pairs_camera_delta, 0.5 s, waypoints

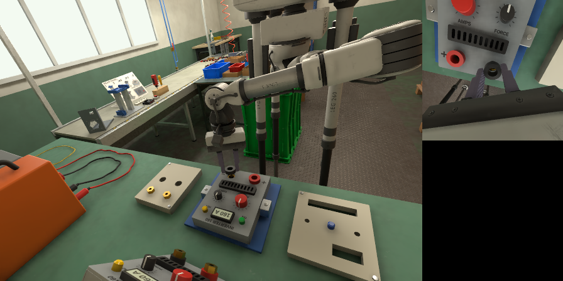R 59 85 624, 17 90 40, -99 14 9, 33. Camera 468, -17 -85 -50

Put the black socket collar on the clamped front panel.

position x=+2 y=+7 z=+2 rotation rx=-0.1 ry=+0.0 rz=+0.0 grip=-10
